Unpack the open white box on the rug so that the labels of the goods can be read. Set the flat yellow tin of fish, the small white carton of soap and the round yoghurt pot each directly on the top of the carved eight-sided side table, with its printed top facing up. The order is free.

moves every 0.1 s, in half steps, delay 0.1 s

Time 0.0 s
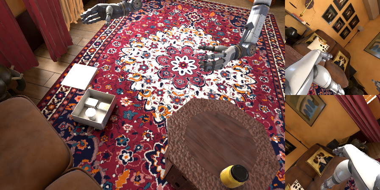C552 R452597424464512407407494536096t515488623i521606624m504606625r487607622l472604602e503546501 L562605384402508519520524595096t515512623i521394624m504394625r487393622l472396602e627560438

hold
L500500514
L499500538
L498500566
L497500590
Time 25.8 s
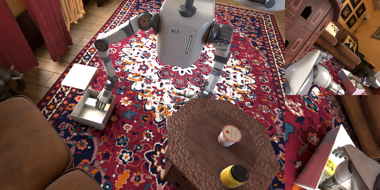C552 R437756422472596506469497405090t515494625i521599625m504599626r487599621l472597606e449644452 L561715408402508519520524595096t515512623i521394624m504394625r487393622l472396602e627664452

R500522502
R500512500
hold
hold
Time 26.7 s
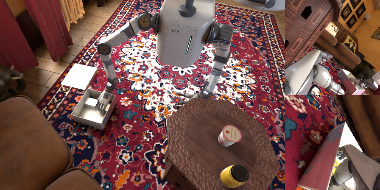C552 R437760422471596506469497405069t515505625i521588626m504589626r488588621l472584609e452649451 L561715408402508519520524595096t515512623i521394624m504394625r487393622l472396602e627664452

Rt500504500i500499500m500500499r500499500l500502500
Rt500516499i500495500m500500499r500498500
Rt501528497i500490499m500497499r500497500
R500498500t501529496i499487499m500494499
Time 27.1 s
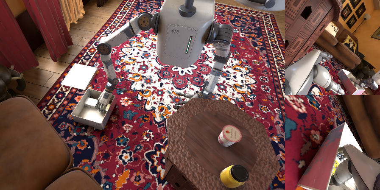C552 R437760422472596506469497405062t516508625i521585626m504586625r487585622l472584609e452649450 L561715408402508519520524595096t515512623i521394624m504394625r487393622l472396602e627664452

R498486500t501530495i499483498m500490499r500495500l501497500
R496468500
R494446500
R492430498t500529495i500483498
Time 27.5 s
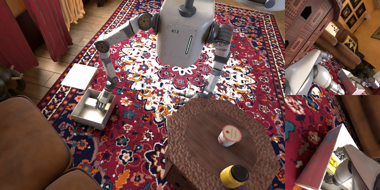C552 R436755422471596506469497405060t516509625i520585625m504585625r487585622l473581609e450646452 L561715408402508519520524595096t515512623i521394624m504394625r487393622l472396602e627664452

R490424498
R488424500
R488434500
R490446498
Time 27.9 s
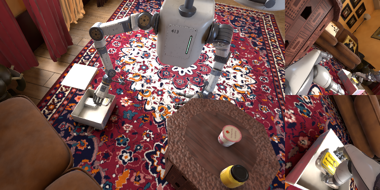C552 R434739423471596506469497405060t516509625i521584625m504585625r487584622l473581609e444631459 L561715408402508519520524595096t515512623i521394624m504394625r487393622l472396602e627664452

R494468498
hold
Rt499529495r501495499
hold
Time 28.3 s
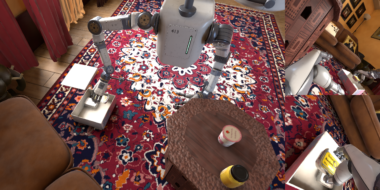C552 R433734422472596506469497405060t516509625i521584625m504585625r487584622l473581609e443625463 L561715408402508519520524595096t515512623i521394624m504394625r487393622l472396602e627664452

hold
hold
R504480488498498500500
R509460470498496502500
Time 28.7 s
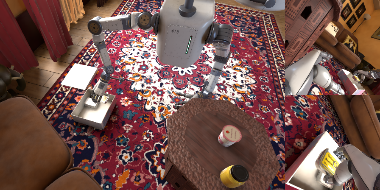C552 R433734422472596506469497405060t516509625i521584625m504584625r487584621l473581609e443625463 L561715408402508519520524595096t515512623i521394624m504394625r487393622l472396602e627664452

R518448447498492504500
R526444431498490506500t498530495
R529444421494488508500
R533442415492488508500
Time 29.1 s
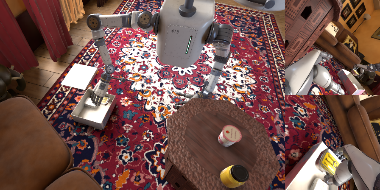C552 R437722410468595503475494403060t515509625i521584625m504584625r487584621l473581609e442621464 L561715408402508519520524595096t515512623i521394624m504394625r487393622l472396602e627664452

R537442415492486508500
R537444417492486506500
R537444417494486504500
R539442419496484502500e497500464
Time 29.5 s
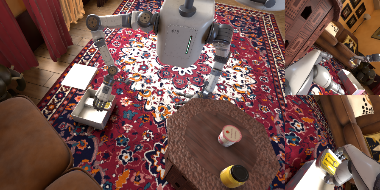C552 R445710391463593494485488402060t515509625i521584625m504584625r487585621l473581609e442621461 L561715408402508519520524595096t515512623i521394624m504394625r487393622l472396602e627664452

R541440421496484502500
R543438418494484500500
R545438422496484500500
R547436424496484502500
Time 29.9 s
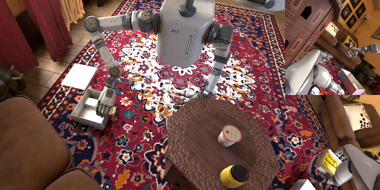C552 R454697373464592487496485401060t515509625i521584625m504584625r487585621l473581609e441621454 L561715408402508519520524595096t515512623i521394624m504394625r487393622l472396602e627664452

R550436428496484502500
R550434434496484500500
R554432438496482500500
R560432442496482500500
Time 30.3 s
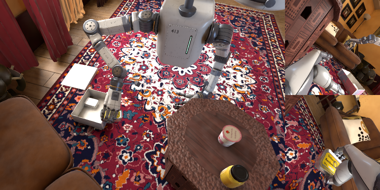C552 R465683357465592481509483402060t515509625i521584625m504584625r487585621l473581609e441620444 L561715408402508519520524595096t515512623i521394624m504394625r487393622l472396602e627664452

R564430446498484500500
R566430452498484500500t501530495e512476442
R571430458498482500500e514470443
R575430463498482500500e518470443
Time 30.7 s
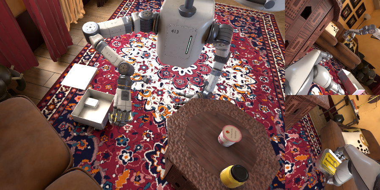C552 R480668345468591475521481404060t515509625i521584625m504584625r487585621l473581609e444617432 L561715408402508519520524595096t515512623i521394624m504394625r487393622l472396602e627665452

R579432469498484498500
R583434475498484498500
R585442481498484498500
R591446483496484498500
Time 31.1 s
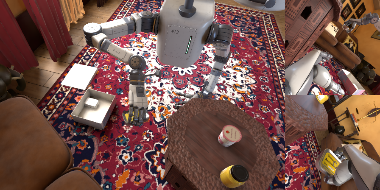C552 R498654339472591470533480408060t515509625i521584625m504584625r487585621l473581609e448611419 L561715408402508519520524595096t515512623i521394624m504394625r487393622l472396602e627665452

R595452483498486498500e544474438
R595458483500486498500e552470438
R601466479504484498500e562474436
R603476474510486500500e572476436
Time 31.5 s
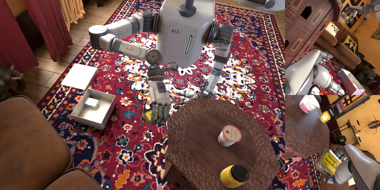C552 R519644335477591467543479412060t515509625i521584625m504584625r487585621l473581609e458605406 L561715408402508519520524595096t515512623i521394624m504394625r487393622l472396602e627664452

R601486471516486501500
R595496469518488501500
R559500478512492502500
R520500493
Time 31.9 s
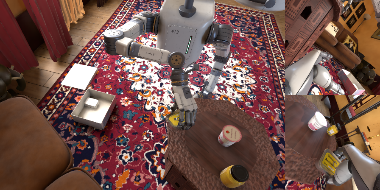C552 R540642329478595476551490415060t515509625i521584625m504584625r487585621l473581609e475601393 L561715408402508519520524595096t515512623i521394624m504394625r487393622l472396602e627665452

hold
hold
hold
hold
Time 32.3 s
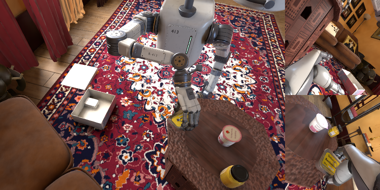C552 R541642329478595476552490415060t515509625i521584625m504584625r487585621l473581609e478601391 L561715408402508519520524595096t515512623i521394624m504394625r487393622l472396602e627665452

R498500500
R498500498
R498500498
hold
hold
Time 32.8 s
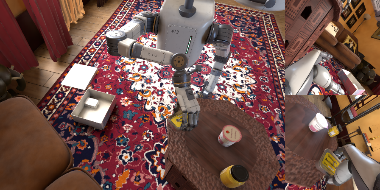C552 R540642328478595476552490415060t515509625i521584625m504584625r487585621l473581609e477601392 L561715408402508519520524595096t515512623i521394624m504394625r487393622l472396602e627665452

R532510485506498502500
R561524472512494504500
R563536470510492504500
R545540474
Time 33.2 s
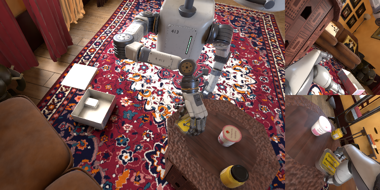C552 R548645325477596481554496416060t515509625i521584625m504584625r487585621l473581609e485602388 L561715408402508519520524595096t515512623i521394624m504394625r487393622l472396602e627665452

R529542483500498500500
R518538489e518518493
R508530496e506510498
R502522498
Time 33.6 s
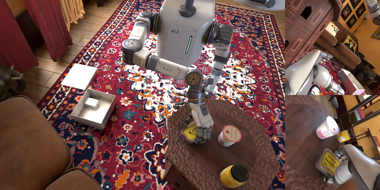C552 R554654321477596481555497417060t515509625i521584625m504584625r487585621l473581609e493607385 L561715408402508519520524595096t515512623i521394624m504394625r487393622l472396602e627664452

hold
R500506500
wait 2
Rt501515499i500492500m500496500r500498500
Rt501500500i500500501m500499500r500499500
Rt500498500i500502500m500502500r500502500l500502500
Rt500496500i500504500m500504500r500504500l500503500
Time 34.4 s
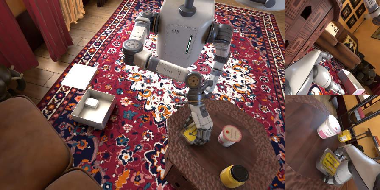C552 R554655321477596481555497417062t515507624i521584626m504585625r487585621l473581609e493607385 L561715408402508519520524595096t515512623i521394624m504394625r487393622l472396602e627664452

Rt500491500i500510500m500511500r500511500l500511499
Rt501487500i500512500m500512500r500512500l500513497
Rt501488499m500508500r500508500
Rt502492499i500503500l500506498
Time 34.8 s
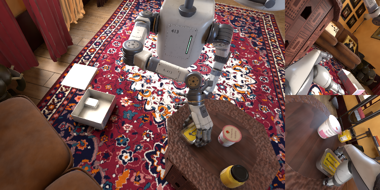C552 R554656321477596481556497417081t514499625i521594626m504595626r487595621l472592608e493608385 L561715408402508519520524595096t515512623i521394624m504394625r487393622l472396602e627664452

R498490500
R496470502t501500500
R484450505t500504501
R464440511498502498500t499505501
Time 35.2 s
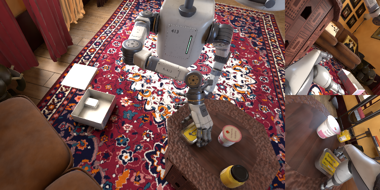C552 R554653321477596481555497417091t516491624i521597626m504597626r487598621l472597606e492606385 L561715408402508519520524595096t515512623i521394624m504394625r487393622l472396602e627664452

R439444518492506498500
R417462525486510498500e417478537
R399484529482512497500
R397504530482510497500
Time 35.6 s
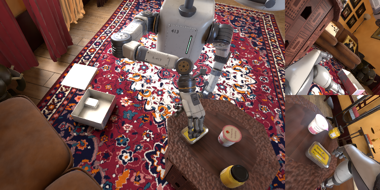C552 R541642325478594476552491415087t515496625i521597626m504597626r487598621l472598606e480601390 L561715408402508519520524595096t515512623i521394624m504394625r487393622l472396602e627664452

R399520529484512501500
R401528527490512502500
R401536525496514502500e438518560
R407542523500514504500
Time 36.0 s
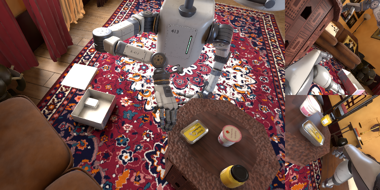C552 R519645331476591466544480413087t515496625i521597626m504597626r487598621l472598606e460606403 L561715408402508519520524595096t515512623i521394624m504394625r487393622l472396602e627664452

R409546525504514504500
R409550527506514502500
R411552531504514502500
R415554533504514504500
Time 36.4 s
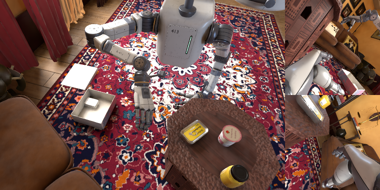C552 R498655337471591471535482408087t515496625i521597626m504597626r487598621l472598606e450610416 L561715408402508519520524595096t515512623i521394624m504394625r487393622l472396602e627664452

R417556535504516502500e474516559
R419556539504516502500e478512559
R421558545504516502500
R426556551504514502500
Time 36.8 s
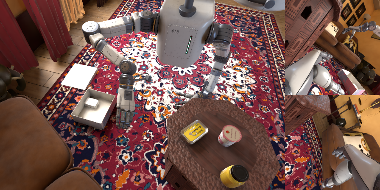C552 R479667345467591477525485404087t515496625i521597626m504597626r487598621l472598606e444614429 L561715408402508519520524595096t515512623i521394624m504394625r487393622l472396602e627664452

R428554554504514500500
R430554558504516500500
R434552560504516500500
R436552566504516500500
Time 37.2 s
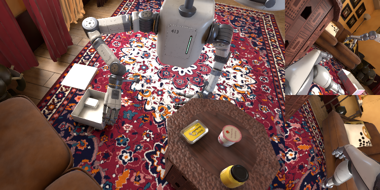C552 R463679357464592483514487402087t515496625i521597626m504597626r487598621l472598606e441617444 L561715408402508519520524595096t515512623i521394624m504394625r487393622l472396602e627664452

R436550570504516500500
R438548572502514500500
R440546574502514500500
R443546576504516500500
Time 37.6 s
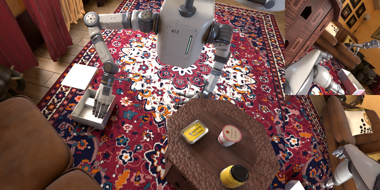C552 R449690373463592489503489401087t515496625i521597626m504597626r487598621l472598606e441617458 L561715408402508519520524595096t515512623i521394624m504394625r487393622l472396602e627664452

R445546578504516500500
R445546580502514500500
R445546582502514500500
R449546580502514500500
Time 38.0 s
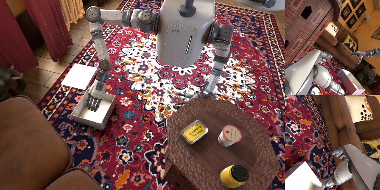C552 R437700391462592495492491401087t515496625i521597626m504597626r487598621l472598606e443614468 L561715408402508519520524595096t515512623i521394624m504394625r487393622l472396602e627664452

R449548582502514500500
R451548580500512498500
R453550580500512498500
R453552578502512498500
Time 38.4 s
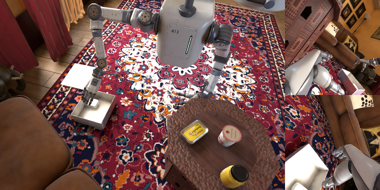C552 R426710408462592500482492402087t515496625i521597626m504597626r487598621l472598606e444613472 L561715408402508519520524595096t515512623i521394624m504394625r487393622l472396602e627664452

R460552567502510498500
R466554559500510498500
R472550547500508500500
R479550537500508500500
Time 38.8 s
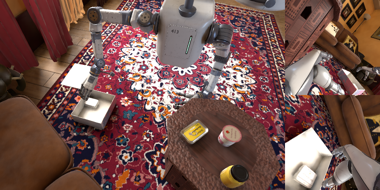C552 R417721424463593503475493404087t515496625i521597626m504597626r487598621l472598606e443615470 L561715408402508519520524595096t515512623i521394624m504394625r487393622l472396602e627664452

R487546524
R492540514500504500500
R496528508
hold
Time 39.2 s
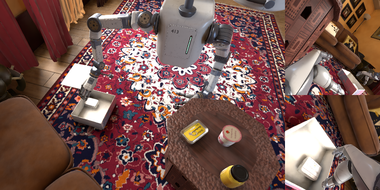C552 R413731430463593504471493405087t515496625i521597626m504597626r487598621l472598606e443623463 L561715408402508519520524595096t515512623i521394624m504394625r487393622l472396602e627664452

R500502500
hold
hold
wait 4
R502518500
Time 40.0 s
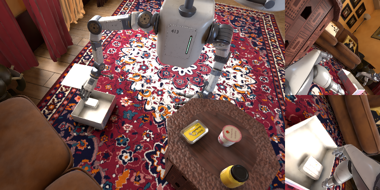C552 R413733430463593505471493405087t515496625i521597626m504597626r487598621l472598606e443624462 L561715408402508519520524595096t515512623i521394624m504394625r487393622l472396602e627664452

R502538500
R504558500500502500500e511558476
R502566498e519568479
R502568502500502500500
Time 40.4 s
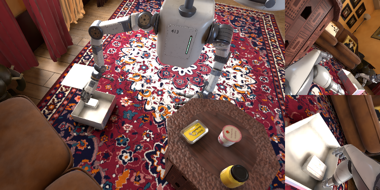C552 R413740430463593504470493405087t515496625i521597626m504597626r487598621l472598606e444631458 L561715408402508519520524595096t515512623i521394624m504394625r487393622l472396602e627665452

R500560500
R502552500
R500542502
R500532500
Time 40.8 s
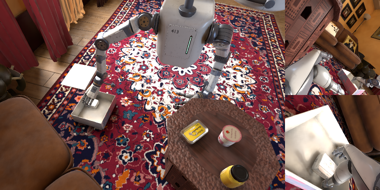C552 R414753430463593504470493405087t515496625i521597626m504597626r487598621l472598606e450645454 L561715408402508519520524595096t515512623i521394624m504394625r487393622l472396602e627664452

R500524500
R500512500
hold
hold
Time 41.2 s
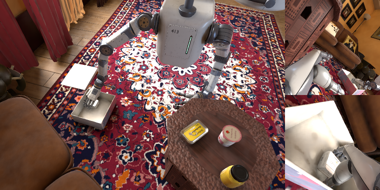C552 R414759430463593504470493405087t515496625i521597626m504597626r487598621l472598606e454651453 L561715408402508519520524595096t515512623i521394624m504394625r487393622l472396602e627664452

hold
Rt500511500i500490500m500489500r500488500l500494503
hold
Rt500510499i500491499m500489499r500488500l500493503
Rt500509500i500491500m500488500r500488500l500490502
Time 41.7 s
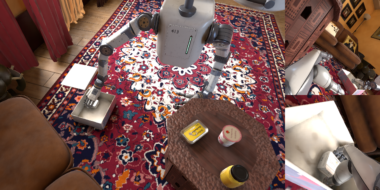C552 R414759430463593504470493405067t515506625i521588626m504588626r487587621l472593608e454651453 L561715408402508519520524595096t515512623i521394624m504394625r487393622l472396602e627664452

Rt500510500i500490500m500490500r501500500l500487501
Rt500499500i500495500m500499500r500503500
Rt500502500i500500499m500499500r500499500
Rt500510499i500497499m500497499r500499500
